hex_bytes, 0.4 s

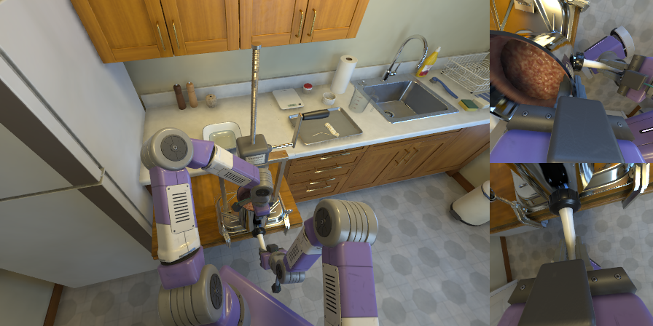R 79 900 261, -26 83 50, 96 17 22, 18. L 53 783 362, 1 100 -2, 21 -2 -98, 8. Camera 966, 0 78 62, 100 0 0

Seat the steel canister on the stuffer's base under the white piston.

77B81989B7FA7F8822FFF7FF7E18A47F47FF82DFFF
